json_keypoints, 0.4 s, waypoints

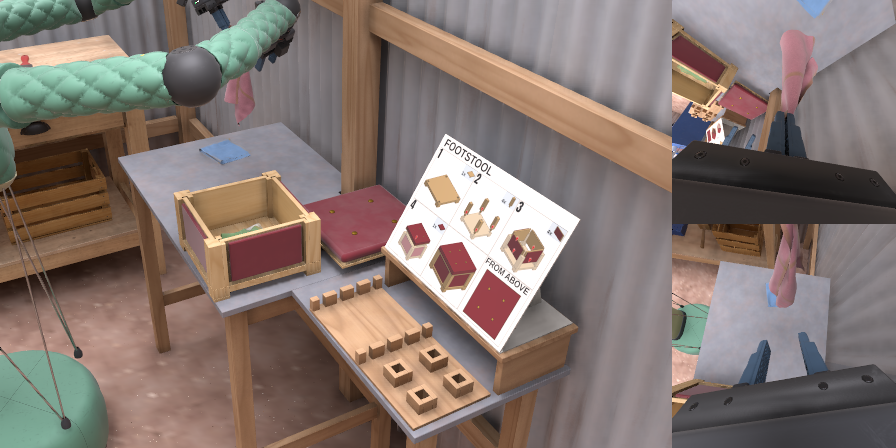R 848 -136 390, -1 56 -83, 94 30 19, 40. L 819 54 427, 30 -42 -86, 84 54 2, 2. Base. Camera 43 -1941 1103, 42 74 -53, 87 -49 1
{"right": {"points": [848.8, -203.4, 489.4, 819.7, -145.2, 384.2, 876.3, -127.3, 395.8]}, "left": {"points": [783.9, 104.2, 530.3, 828.6, 59.8, 427.6, 810.4, 48.0, 427.1]}, "base": [0.0, 0.0, 0.000]}

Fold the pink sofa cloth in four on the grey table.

{"right": {"points": [844.5, -221.1, 442.4, 813.7, -144.3, 350.3, 873.1, -133.2, 360.0]}, "left": {"points": [792.7, 90.1, 546.6, 830.9, 58.3, 436.9, 813.5, 48.7, 435.5]}, "base": [0.0, 0.5, 0.000]}
